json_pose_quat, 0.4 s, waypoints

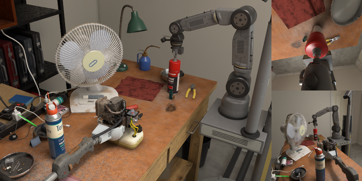R 427 -27 193, 0 0 -100, -1 -100 0, 40. Base. Camera -185 1475 868, 44 -76 -47, -86 -50 1
{"arm": {"position": [0.427, -0.027, 0.193], "rotation": [0.001, 1.000, -0.003, 0.001], "gripper": 0.040}, "base": [0.000, 0.000, 0.000]}

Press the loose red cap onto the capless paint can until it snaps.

{"arm": {"position": [0.442, -0.007, 0.203], "rotation": [-0.025, 0.999, -0.025, 0.025]}}
